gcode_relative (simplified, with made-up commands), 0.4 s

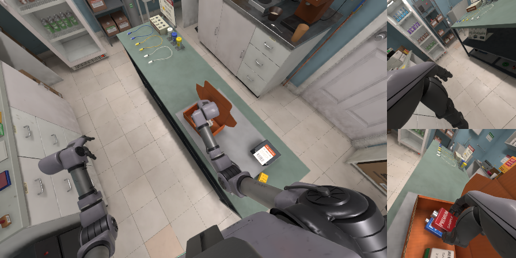R 560 -233 125, 0 2 -100, 97 -26 -1, 39, tips 14 19 124, 23 73 125, 5 73 125, -12 43 56, -28 40 50. L 593 425 157, 0 0 -100, -100 0 0, 96, tips 15 12 123, 26 -105 124, 5 -106 125, -16 -106 122, -40 -102 103. Base. Camera 211 -23 869, 33 -15 -93, -41 -91 0

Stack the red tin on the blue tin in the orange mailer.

T1 G91 G1 X15.0 Y-0.2 Z-2.7 A-0.8 B0.1 C0.3 S24.5
